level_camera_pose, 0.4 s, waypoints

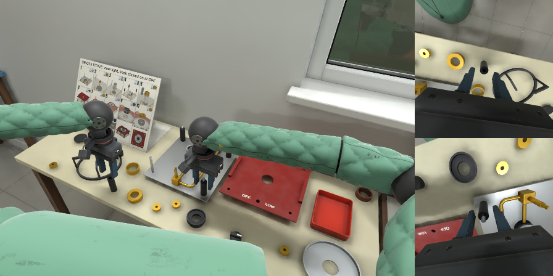R -2 658 579, 0 100 0, -89 0 46, 40. L -312 635 604, -4 100 -7, -89 0 46, 40. Base. Camera 731, 1 63 78, 100 -2 0
R500664395500600500411500546040 L422659401496600493411500546040 B500500500

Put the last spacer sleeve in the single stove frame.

R508648394500600500411500546040 L421668401500600500411500546040 B500500499
